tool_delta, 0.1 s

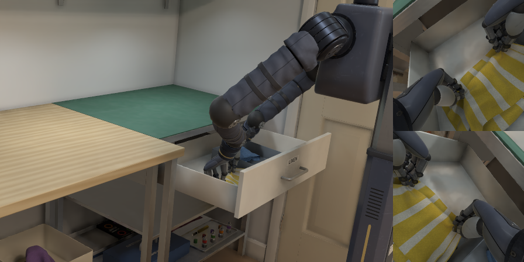R 204 696 1873, 13 99 -9, -98 14 11, 0, tips 14 38 125, 21 52 126, 4 52 125, -13 48 122, -28 50 109. L 153 698 1706, 25 97 -1, 80 -21 -56, 0, tips 16 -42 125, 22 -53 126, 3 -47 126, -12 -48 122, -28 -50 110. Base. Camera 1336, 3 28 96, 100 -9 0

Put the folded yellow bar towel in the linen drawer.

R500500500500500500518t501489499i500515500m500512500r500517501l499520501 L500500499500500501513t498514499i499488500m501485500r499482500l499479501 B500500500
